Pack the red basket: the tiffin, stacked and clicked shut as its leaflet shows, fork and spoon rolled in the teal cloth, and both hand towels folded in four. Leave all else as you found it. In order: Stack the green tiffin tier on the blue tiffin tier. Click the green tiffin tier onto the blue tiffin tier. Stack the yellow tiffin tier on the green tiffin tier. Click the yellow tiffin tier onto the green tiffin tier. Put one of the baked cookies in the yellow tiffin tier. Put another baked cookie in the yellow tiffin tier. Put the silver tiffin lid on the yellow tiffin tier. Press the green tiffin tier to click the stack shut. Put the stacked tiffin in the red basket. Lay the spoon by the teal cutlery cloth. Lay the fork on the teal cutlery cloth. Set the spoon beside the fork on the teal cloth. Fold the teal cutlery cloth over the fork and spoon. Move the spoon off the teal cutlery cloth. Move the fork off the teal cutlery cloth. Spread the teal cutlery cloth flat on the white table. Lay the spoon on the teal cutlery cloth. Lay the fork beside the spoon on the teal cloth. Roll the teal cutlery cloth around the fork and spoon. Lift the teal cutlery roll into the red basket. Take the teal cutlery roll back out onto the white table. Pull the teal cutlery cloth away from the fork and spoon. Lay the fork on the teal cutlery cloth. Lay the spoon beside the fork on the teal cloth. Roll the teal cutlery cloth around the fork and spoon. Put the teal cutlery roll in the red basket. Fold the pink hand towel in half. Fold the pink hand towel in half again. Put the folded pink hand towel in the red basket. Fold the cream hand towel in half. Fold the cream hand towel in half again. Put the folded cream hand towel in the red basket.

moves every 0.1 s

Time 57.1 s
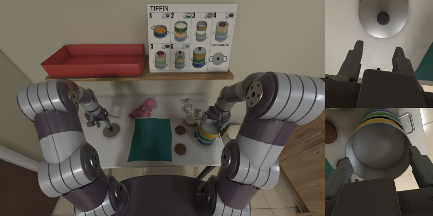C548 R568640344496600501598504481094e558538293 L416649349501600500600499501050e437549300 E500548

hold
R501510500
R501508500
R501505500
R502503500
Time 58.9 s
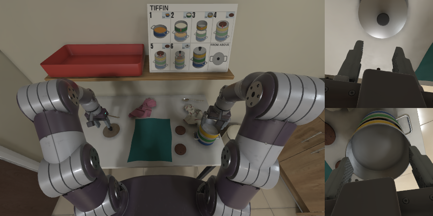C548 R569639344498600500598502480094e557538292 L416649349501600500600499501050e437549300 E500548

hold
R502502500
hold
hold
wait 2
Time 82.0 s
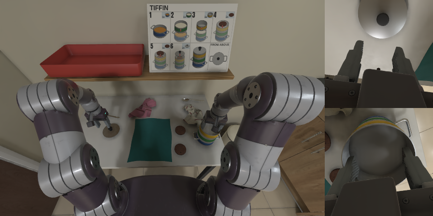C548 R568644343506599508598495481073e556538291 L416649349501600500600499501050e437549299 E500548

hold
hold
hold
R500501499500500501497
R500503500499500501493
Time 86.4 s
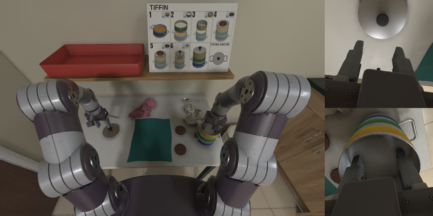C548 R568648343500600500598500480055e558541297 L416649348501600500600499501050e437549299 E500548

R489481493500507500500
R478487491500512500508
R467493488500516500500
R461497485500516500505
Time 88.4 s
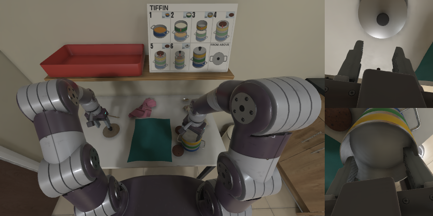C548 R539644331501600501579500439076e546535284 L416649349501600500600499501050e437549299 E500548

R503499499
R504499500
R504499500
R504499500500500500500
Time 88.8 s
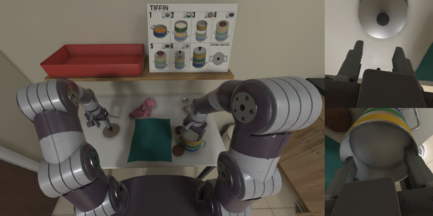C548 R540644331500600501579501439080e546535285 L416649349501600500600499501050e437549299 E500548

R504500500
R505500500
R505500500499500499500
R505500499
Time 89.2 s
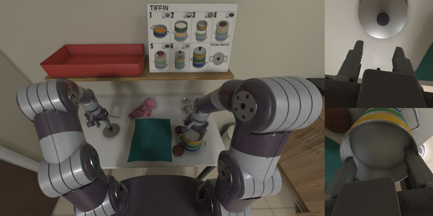C548 R541644332498600500579501439080e547536285 L416649349501600500600499501050e437549299 E500548

R505501499
R505501499
R505502499
R505502499
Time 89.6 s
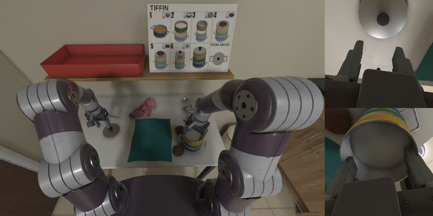C548 R542644332497600501579503439080e548536286 L416649349501600500600499501050e437549300 E500548

R506503499
R506503499
R501500499500500500500
R500500499500500498500
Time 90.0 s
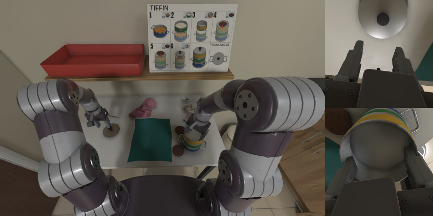C548 R542645332496600502579505439079e548536285 L416649349501600500600499501050e437549300 E500548

hold
hold
R501500498
hold
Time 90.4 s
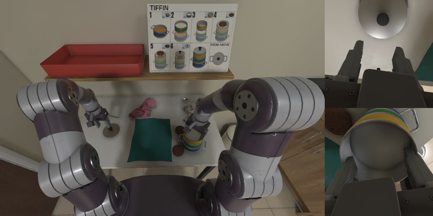C548 R542644332497600502579503439079e548536285 L416649349501600500600499501050e437549299 E500548

hold
hold
hold
hold
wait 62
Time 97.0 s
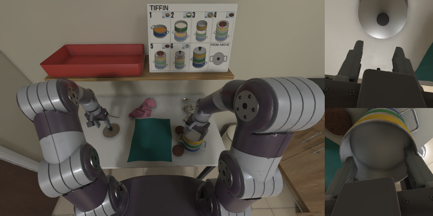C548 R542644332497600502579503439079e548535285 L416649349501600500600499501050e437549299 E500548

R502500498498500498496
R502501498498500497500
hold
hold
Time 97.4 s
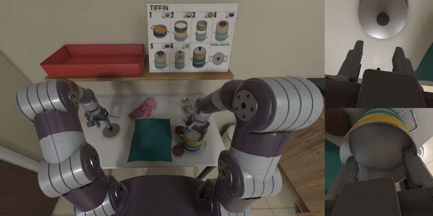C548 R543645332499600501579501439074e548536285 L416649349501600500600499501050e437549299 E500548

hold
hold
hold
R500499499500500499496
hold
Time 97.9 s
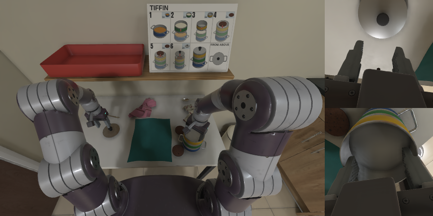C548 R543645332499600501579501439073e547536285 L416649349501600500600499501050e437549299 E500548

hold
hold
hold
R500500499500500500494
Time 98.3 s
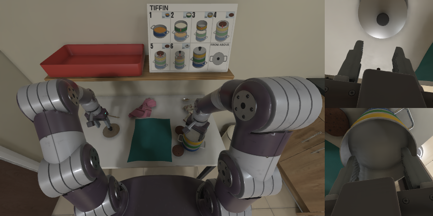C548 R543645332500600501579500439070e547536285 L416649349501600500600499501050e437549299 E500548

hold
hold
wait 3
R501500500
R502500501500500500503
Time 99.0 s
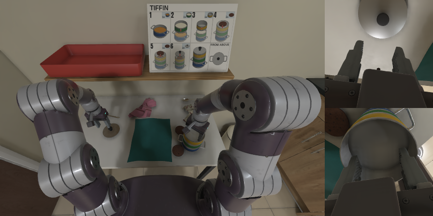C548 R543645332500600501579500439064e547536286 L416649349501600500600499501050e437549299 E500548

R503501501
R504502502
R504502502
R504502502499500501503
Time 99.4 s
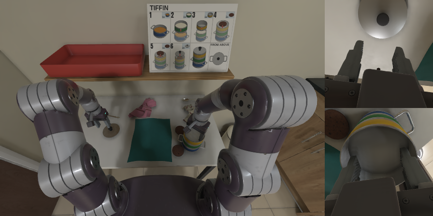C548 R544646333500600500579500439070e548536287 L416649349501600500600499501050e437549299 E500548

R503501501
R502501501500500500508
hold
R501499499500500500508
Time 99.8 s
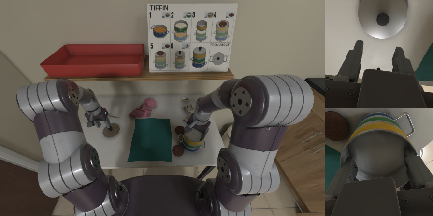C548 R545646334500600500579500439078e548537288 L416649349501600500600499501050e437549299 E500548

R501499499
hold
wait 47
R500499499500500500512
hold
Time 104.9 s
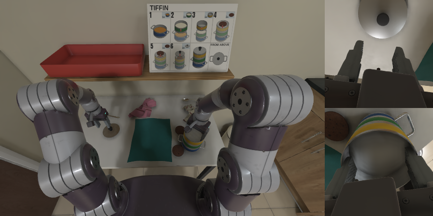C548 R545646334500600499579500439082e548537289 L416649349501600500600499501050e437549299 E500548

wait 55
R501498499
R501497499
R500495499
R500493499
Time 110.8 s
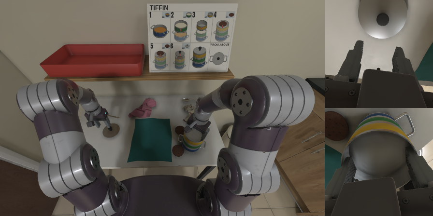C548 R545646334500600499579500439084e548537288 L416649348501600500600499501050e437549299 E500548

R500492500
R500493500
R500494499
R500495499
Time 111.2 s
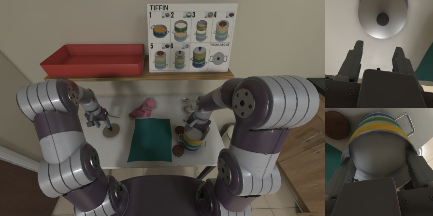C548 R545644334500600499579500439084e548536287 L416649348501600500600499501050e437549299 E500548

hold
hold
hold
R501497499
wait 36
R503498500501498500500
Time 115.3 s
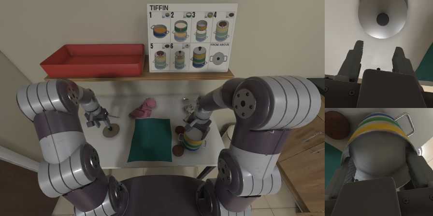C548 R545644334500600499579500439084e548536286 L416649348501600500600499501050e437549299 E500548

R507498501501496500500
R512498502500494500500
R516498502500492500500
R517498503500491500500
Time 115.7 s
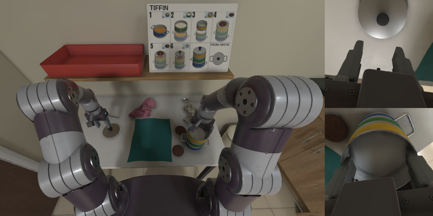C548 R550644335500600500585500447084e550536287 L416649348501600500600499501050e437549299 E500548

R517498503500490500500
R517498503500490500500
R517498503500490500500
R517498503500491499500
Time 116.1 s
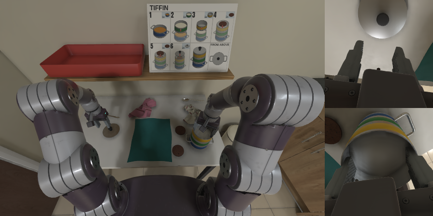C548 R557644337499600500592500460084e552537289 L416649348501600500600499501050e437549299 E500548

R516498503501491499500
R513498502501492500500
R510497501500495500500
R505497500
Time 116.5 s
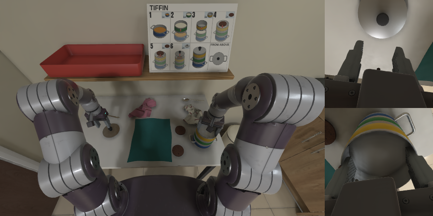C548 R562644338500600500595500469084e554538290 L416649348501600500600499501050e437549299 E500548

R502497500500499500500
R500498499
hold
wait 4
R500498499
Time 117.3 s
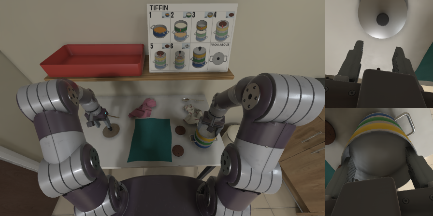C548 R562644338500600500595500470084e555538290 L416649348501600500600499501050e437549299 E500548

R500500499
R500501499
R500500499
R500499499
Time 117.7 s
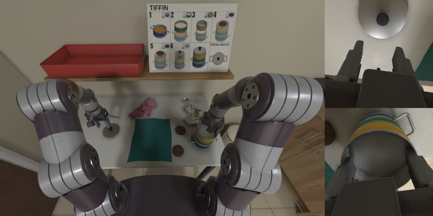C548 R562646338500600500595500470084e555538291 L416649348501600500600499501050e437549299 E500548

R500500499
R500500499
R500500499
R500500499
R500501499
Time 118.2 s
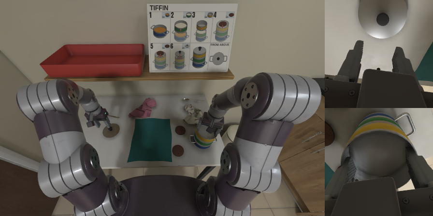C548 R562646338500600500595500470084e555538292 L416649348501600500600499501050e437549299 E500548

R500502499
R500503499
R500499499
hold
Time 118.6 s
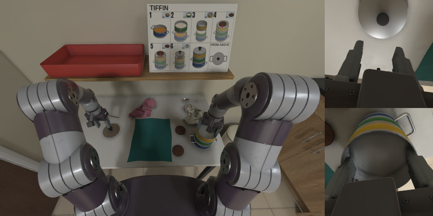C548 R562646339500600500595500470084e555538292 L416649349501600500600499501050e437549300 E500548

hold
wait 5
R500499499501500500482
hold
hold
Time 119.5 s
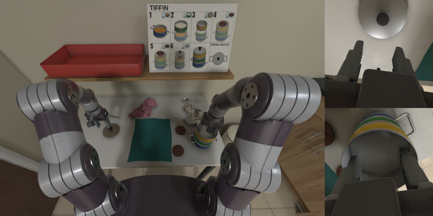C548 R562646339500600500595500470066e555538292 L416649349501600500600499501050e437549299 E500548

hold
R500500499
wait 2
R500498499e499505495 Le501505497
R501492499
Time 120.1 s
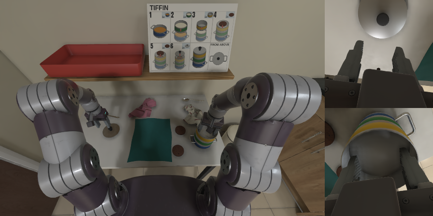C548 R562646338500600501595500470066e555538291 L416648349501600500600499501050e437549299 E500548

R501486499
R501479499
R500477499499500500500
R499478499499503500500
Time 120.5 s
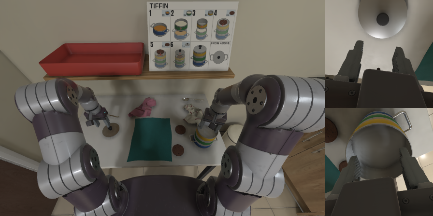C548 R562637338500600500595500470066e554536285 L416647349501600500600499501050e438548299 E500548

R497482498499506500503
R491486496500510500500
R485488493500514500503
R481492491500516500500
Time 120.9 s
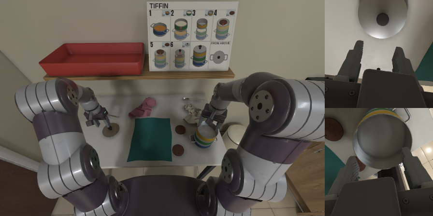C548 R560631337500600500592500460072e552534280 L416647349501600500600499501050e437548299 E500548

R481497491500516500500
R480500492500515500500
R480502492500516501505
R479502491500516501500
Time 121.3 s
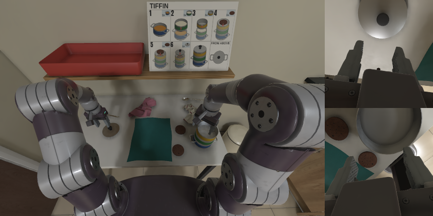C548 R551630334501600500580499440077e550533277 L416647349501600500600499501050e438548299 E500548

R478503490500516501503
R478504490500515501500
R479505491501516500500
R480507491500516500500
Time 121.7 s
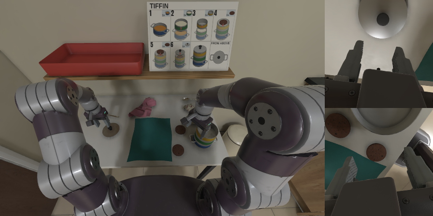C548 R542632330500600500564500423080e548533276 L416647349501600500600499501050e438548299 E500548

R480508491500516501505
R481508492500515501500
R483509492501515501500
R485511492500515501500
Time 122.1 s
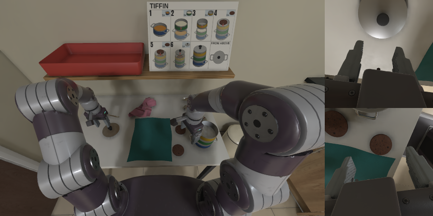C548 R534636327501600500544500410085e546533276 L416647349501600500600499501050e438548299 E500548

R486515492500515501500
R487523493500514501500
R488531493500514500500
R489538493500514500500
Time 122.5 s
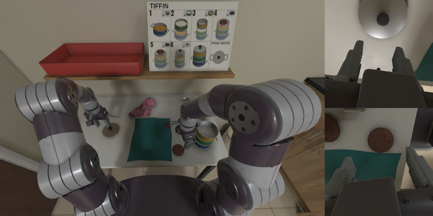C548 R528646324501600499521499402085e542535283 L416647349501600500600499501050e438548299 E500548

R490541494501513501500
R493537495501510501500
R496527496501507501500
R498514497500504501500
